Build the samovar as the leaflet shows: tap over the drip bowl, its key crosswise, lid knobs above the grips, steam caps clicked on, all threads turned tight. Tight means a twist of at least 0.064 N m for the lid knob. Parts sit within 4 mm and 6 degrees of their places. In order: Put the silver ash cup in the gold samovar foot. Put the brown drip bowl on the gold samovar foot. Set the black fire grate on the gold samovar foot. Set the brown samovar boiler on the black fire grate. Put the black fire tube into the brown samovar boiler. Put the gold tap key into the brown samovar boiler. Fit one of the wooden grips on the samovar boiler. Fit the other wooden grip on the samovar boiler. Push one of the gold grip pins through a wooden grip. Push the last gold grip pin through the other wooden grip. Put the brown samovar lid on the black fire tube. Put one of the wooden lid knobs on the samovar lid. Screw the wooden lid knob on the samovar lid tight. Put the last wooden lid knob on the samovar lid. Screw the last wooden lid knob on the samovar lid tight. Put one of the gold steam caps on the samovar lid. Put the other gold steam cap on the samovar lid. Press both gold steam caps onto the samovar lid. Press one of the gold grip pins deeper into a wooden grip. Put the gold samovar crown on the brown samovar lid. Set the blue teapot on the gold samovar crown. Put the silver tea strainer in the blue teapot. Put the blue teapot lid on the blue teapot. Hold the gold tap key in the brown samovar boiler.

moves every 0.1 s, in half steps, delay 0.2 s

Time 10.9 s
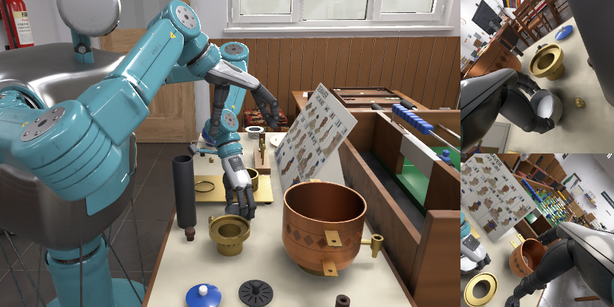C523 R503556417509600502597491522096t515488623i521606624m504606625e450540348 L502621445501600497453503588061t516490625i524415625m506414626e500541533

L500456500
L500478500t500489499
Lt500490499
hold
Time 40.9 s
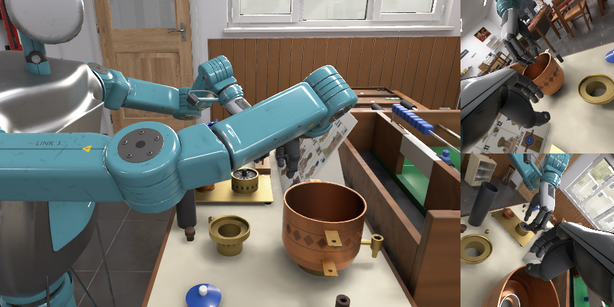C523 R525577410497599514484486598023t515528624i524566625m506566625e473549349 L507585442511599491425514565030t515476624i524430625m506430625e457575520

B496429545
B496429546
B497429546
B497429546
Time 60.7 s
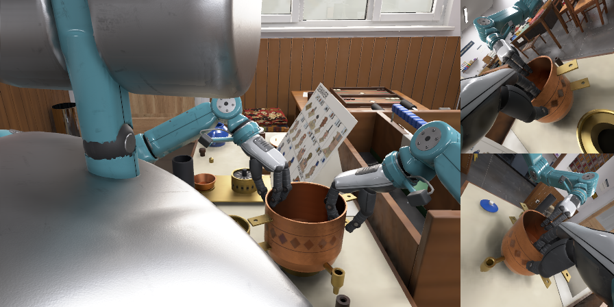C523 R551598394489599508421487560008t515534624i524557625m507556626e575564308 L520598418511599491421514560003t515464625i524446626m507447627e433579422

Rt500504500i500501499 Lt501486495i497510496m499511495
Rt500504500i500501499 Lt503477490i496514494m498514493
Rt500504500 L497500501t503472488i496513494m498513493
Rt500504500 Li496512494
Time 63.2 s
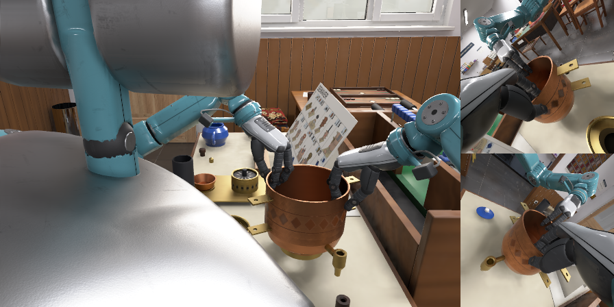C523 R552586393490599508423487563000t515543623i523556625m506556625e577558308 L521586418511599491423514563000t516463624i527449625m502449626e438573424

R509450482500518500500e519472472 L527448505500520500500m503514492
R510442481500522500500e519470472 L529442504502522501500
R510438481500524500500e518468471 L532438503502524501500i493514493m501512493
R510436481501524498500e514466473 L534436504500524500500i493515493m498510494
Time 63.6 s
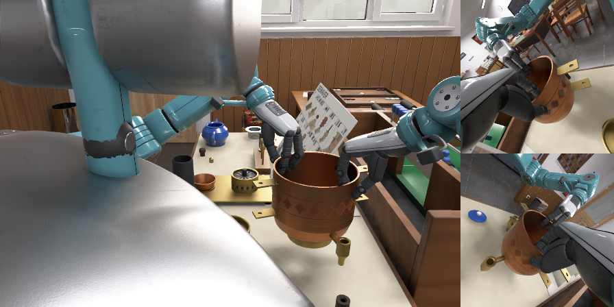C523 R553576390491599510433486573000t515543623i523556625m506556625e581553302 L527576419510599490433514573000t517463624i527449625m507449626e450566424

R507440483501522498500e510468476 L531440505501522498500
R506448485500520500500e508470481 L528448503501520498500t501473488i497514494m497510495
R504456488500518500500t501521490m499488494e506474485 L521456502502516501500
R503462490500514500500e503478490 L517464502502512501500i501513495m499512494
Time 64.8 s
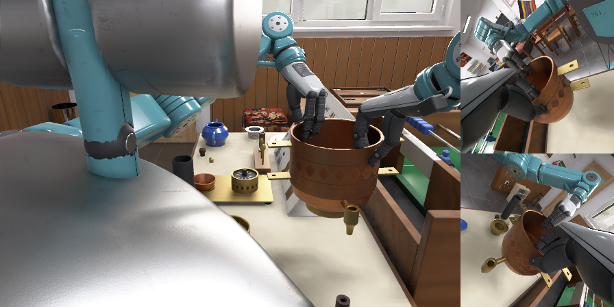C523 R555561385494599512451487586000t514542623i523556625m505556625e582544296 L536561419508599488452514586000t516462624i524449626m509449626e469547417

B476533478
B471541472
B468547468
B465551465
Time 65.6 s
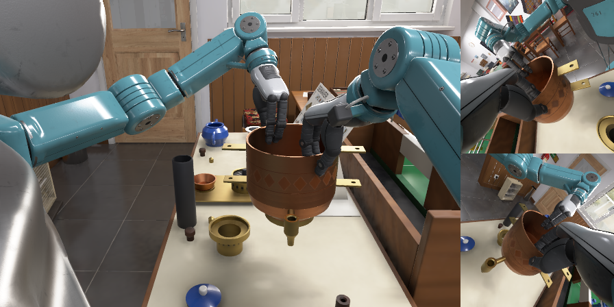C523 R527560376496599513467487593000t514542623i523556625m505556625e539544283 L514560414506599487467514593000t516462624i523449626m509449626e448546422

B472539473
B478532478
B484523484
B491513491
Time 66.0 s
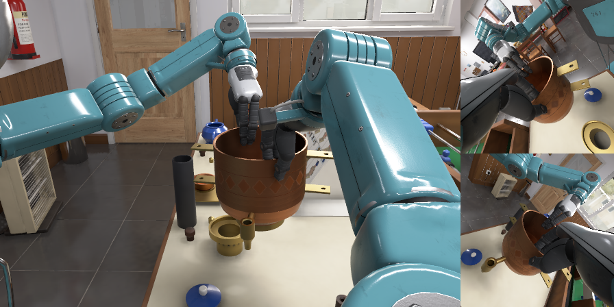C523 R513560374497599513475487596000t514542623i523556625m505556625e517544280 L503560412505599486475514596000t516462624i522449626m509449626e438546426

B497504496
B501503497
B501508495
Lm496513492 B501515491
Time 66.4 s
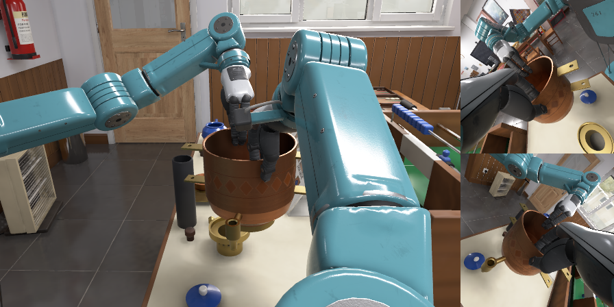C523 R511561373497599513477487596000t514542623i523556625m505556625e512544280 L502560412504599486477514596000t516462624i522449626m509449626e436546428

B501521488
B502526484
B502531481
Rt501521490m501487493 B503536477
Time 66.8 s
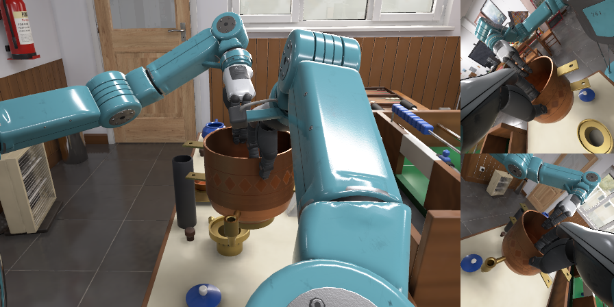C523 R510560376498599513480487597000t514542623i523556625m505556625e508544283 L502560415504599486480514597000t516462624i522449626m509449626e437546433

B503541474
B504545472
Li499512495 B505548470
Rm498489494 B505552467
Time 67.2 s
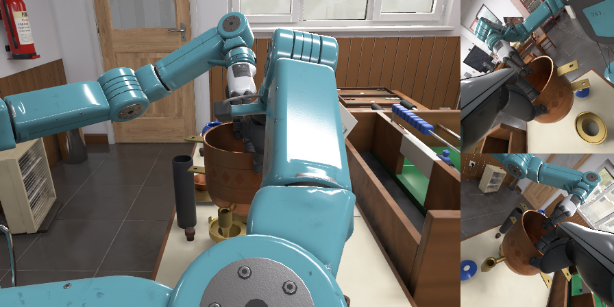C523 R508560383499599513488487598000t515542623i523556625m508556625e498544289 L503560422503599486488514598000t516462624i522449626m509449626e440546445

B505556464
Li498510495 B506560462
B507563461
B507565459
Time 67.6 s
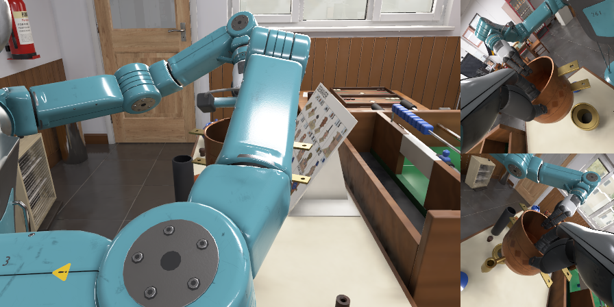C523 R505560393501599513500487599000t514542623i523556625m507556625e486544300 L506560432501599486500514599000t516462624i524449625m509449626e445546461

B507567457
B507569456
B508571456
B508573455
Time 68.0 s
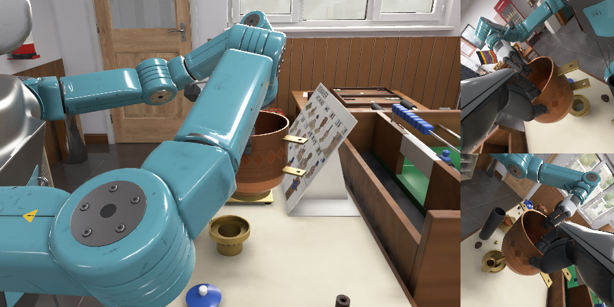C523 R505560404502599513513487598000t514542623i523556625m507556625e474544314 L510560443499599486513514598000t516462624i525448625m509449626e453546479

Li497509496m496514492 B508573454
B508573453
B508573454
B508573454
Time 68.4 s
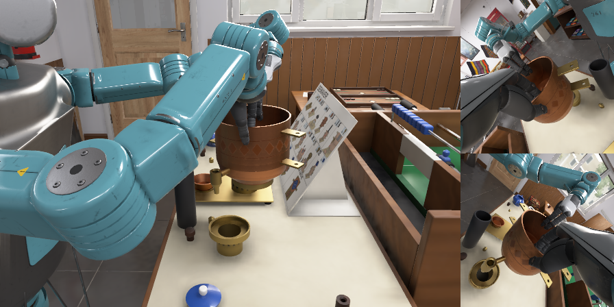C523 R505560415504599513525487596000t514542623i523556625m507556625e462544331 L515560453497599486525514596000t516462624i525448625m507449626e465546497

B508572455
Rm498488493 B508570455
B507568457
B507567458
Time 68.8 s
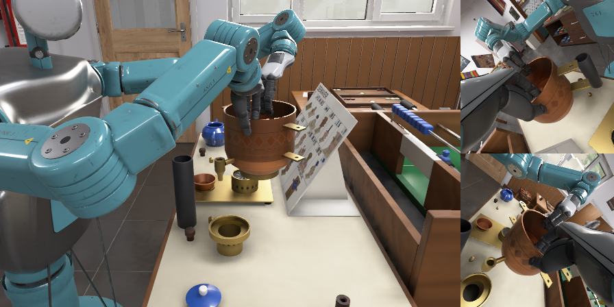C523 R508560428506599512540487591000t514542623i523556625m507556624e453544350 L524560464495599487540514591000t515462624i525448625m507448626e479546514

B507565459
B506562461
B505558463
B505555465
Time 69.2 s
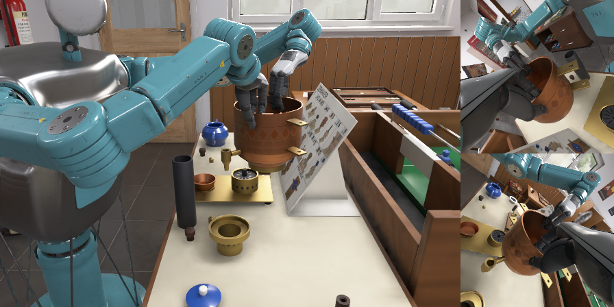C523 R511560438507599511550487585000t514542623i523556625m507556624e447544367 L531561472494599487551514585000t515462624i525448625m507449626e494546527

B505551468
B505547471
B504543473
B503539475
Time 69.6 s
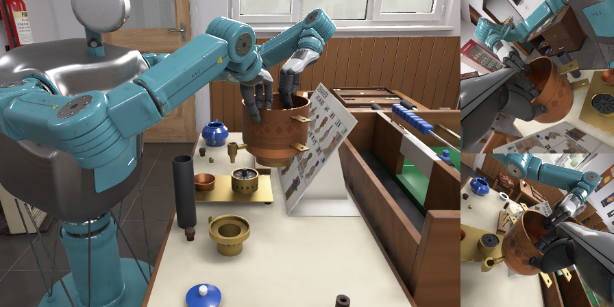C523 R515560445508599510558487580000t514542623i523556625m507556624e444544382 L538560477492599488558514580000t515462624i525448625m507449626e506546536

B503534478
B503528482
B502523486
B501518489
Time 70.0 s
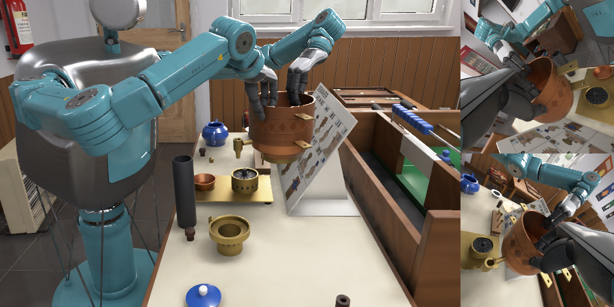C523 R517560450509599510563487576000t514542623i523556625m507556624e443544392 L543561480492599488563514576000t515462624i525448625m507448626e515546541

B501513492
B501508495
hold
hold
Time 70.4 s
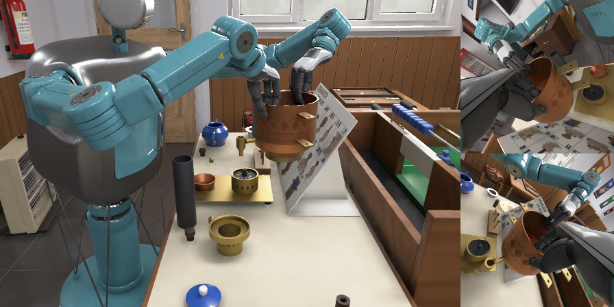C523 R518560451509599510565487575000t514542623i523556625m507556624e443544396 L544560481491599489565514575000t515462624i525448625m507448626e519546543

hold
hold
Rt502521491m499488494
hold
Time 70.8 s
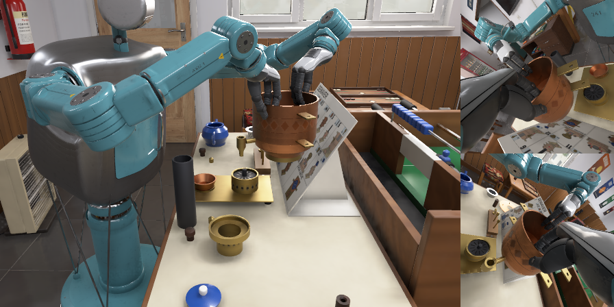C523 R518560451509599510565487575000t514542623i523556625m507556624e443544396 L544560481491599489565514575000t515462624i525448625m507448626e519546543

hold
R483500511500504500500 L489502508500504500500
R468508522500508500500 L479508514500510500500
R456514531500512500500 L470512518502512501500
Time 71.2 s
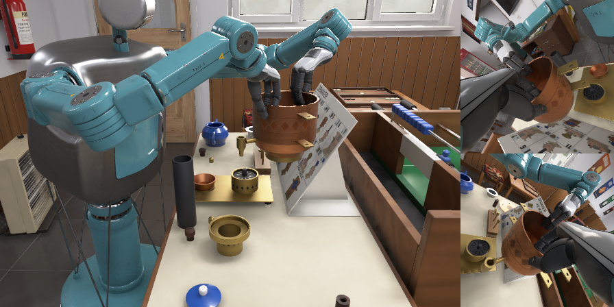C523 R517561452509599510566487574000t515542624i523556625m507556625e442544395 L544561481491599489566514574000t515462624i525448625m507448626e519547544

R449516536502516501500 L464514521502516501500e505518534
R440518545502520501500 L458520528502520501500e505514546
R431518554502522501500 L451522533502522501500e504520548
R422512561502522501500 L445514536501524503500e502516548
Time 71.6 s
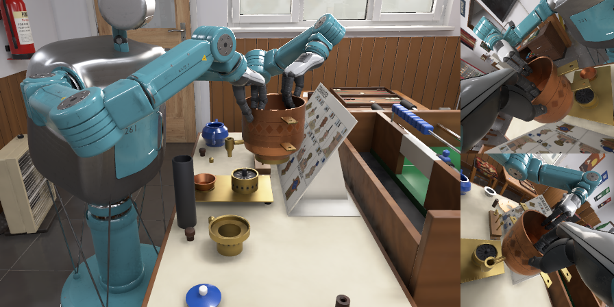C523 R505566461510599509575487564000t515542624i523555625m507555624e437545391 L535566487490599491575513565000t515462624i525448625m507448626e520552551

R422508561504522502500 L443508535501524503500e500510543
R438518553502522501500 L456518527502522501500e498516526
R458534541502520501500 L474536515502520501500e499514515
R478544525502514501500 L490544506501516503500e499508511
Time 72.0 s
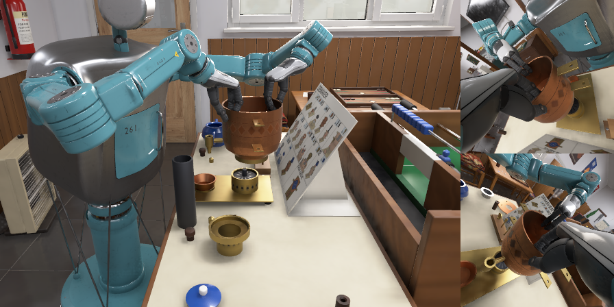C523 R491570473511599508585486551000t515542624i523555625m507555625e436542391 L525570493488599494584513552000t515462624i525448625m507448626e521556559

R491540513502510501500 L496538503501510503500e499508506
R494522506 L497522501500506500500e500506500
R496504503
hold
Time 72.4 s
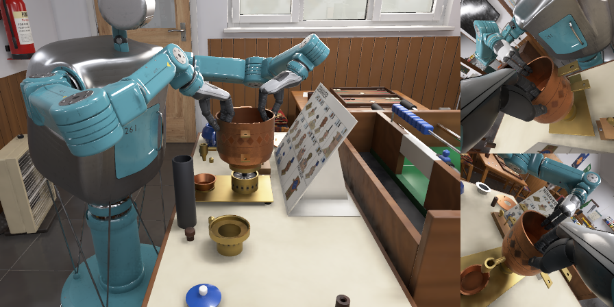C523 R490578475511599508588486546000t515542624i523555625m507555624e438546392 L524578494487599495587514546000t515462624i525448625m507449626e521558561

hold
hold
R501508498502498501500 L500508500503498499500
R504520497 L502518501
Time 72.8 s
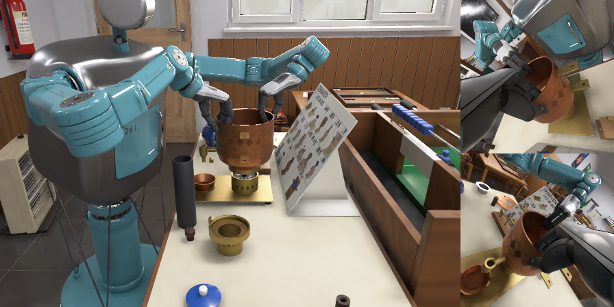C523 R489578476511599508588486546000t515542624i523555625m507555624e438546392 L524578494487599495588514546000t515462624i525448625m507449626e521558561

R504522497 L502518501
R500514500501498498500t502522490i499490496 L500512500
R497506501 L498508499
R497504501 L498506499
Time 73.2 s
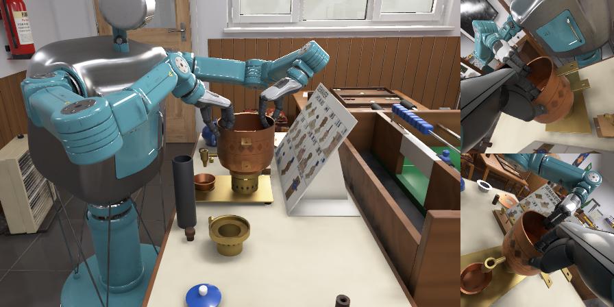C523 R490582475511599509587486547000t515541624i523555625m507555624e438549391 L525582494487599496587513547000t515462624i525448625m507449626e520560561

R500506500 L499506502
R500508500 L499508502
R498508499 L500508500
R497508501 L498508499
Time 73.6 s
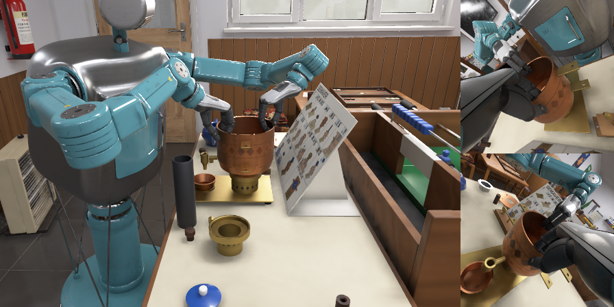C523 R490585475511599509587486547000t515541624i524555625m507555624e437551391 L525584494487599496587513547000t515462624i525448625m507449626e520561561

hold
hold
hold
R500498500
R500502500t502517493i499493497m498491495 L500502500t500480492i498507498m498511494
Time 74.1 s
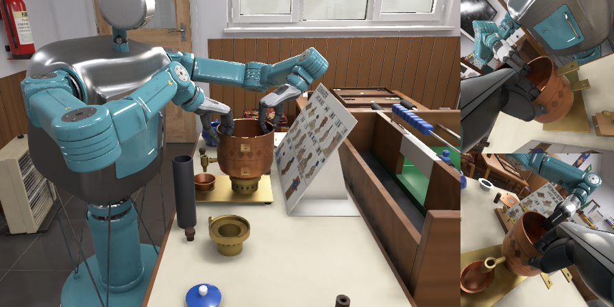C523 R490586475511599509587486547000t515541624i524555625m507555624e437552391 L525586494488599496587513547000t515462624i525448625m507449626e520562562

Rt500506498i500497499m499497499 Lt500493498i499502499m499504498
Rt500499500i500501500m501500500 L498500499t500501500i500499500m501500500
Rt500499500i500501500m501501500 Lt500501500i500499500m501499500
Rt500498500i499502500m501502500 L500500500t500501500i500498500m501498500
Rt500498500i500502500m500502500 Lt500501500i500497500m500497500
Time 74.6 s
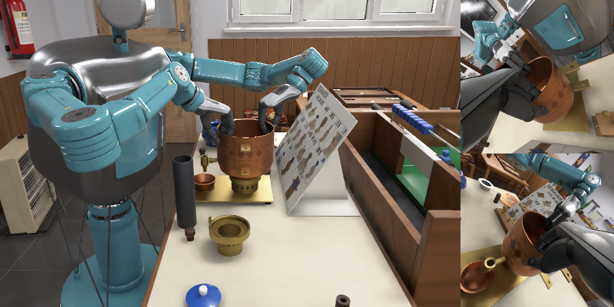C523 R490586475511599509587486547003t515539624i524558625m507557625e437552391 L525586494488599496587513547003t515465625i525447625m507447626e520562561

Rt500493500i500506500m500506500 Lt500505500i500493500m500493500
Rt500489500i500509500m499509500 Lt500511499i500488500m500487499
Ri500506500m499507500 Lt500509499
Ri500503500 Lt500504500
Li499498500m499498500
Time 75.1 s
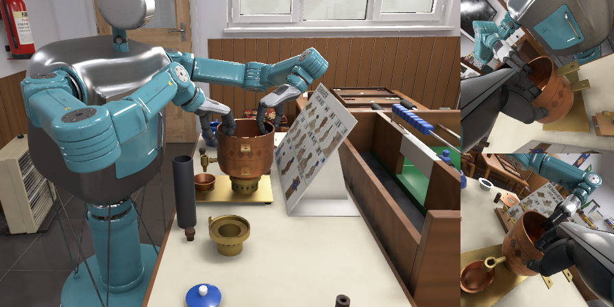C523 R490586475511599509587486547021t515530624i524565625m507565625e437552391 L525586494488599496587513547022t515473624i525436625m507436625e520562561

Lt500498500
hold
Lt500499500
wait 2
R500494500 L500494500
R500474500 L500474500
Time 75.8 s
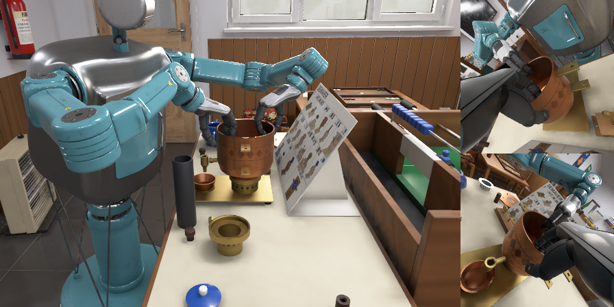C523 R490586475511599509587486547023t515528624i524566625m506566625e437552391 L525586494488599496587513547024t515473624i524434625m506434625e520562562

R500452500500502500500 L498450499500498500500
R500428496500506500500e501446503 L497428494501490498500
R498418487499512502500 L491424482501480498500
R496424460497516501500 L478454452499472497500e503474490
